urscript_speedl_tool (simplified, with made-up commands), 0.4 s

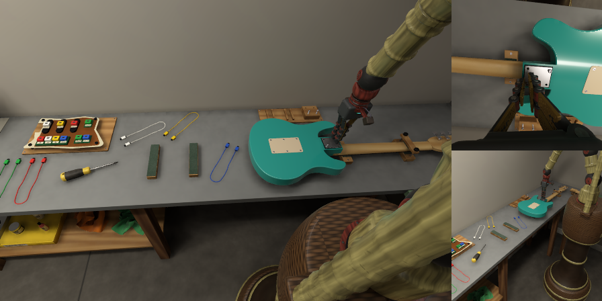R 468 730 659, 0 100 0, -98 0 -21, 8. Base. Camera 832, 2 78 62, 100 -3 0

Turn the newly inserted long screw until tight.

speedl(in_tool([-0.005, 0.015, 0.001, 0.00, 0.00, 2.25]), a=5)
rq_move(255)
set_base([0.000, 0.000, 0.000])
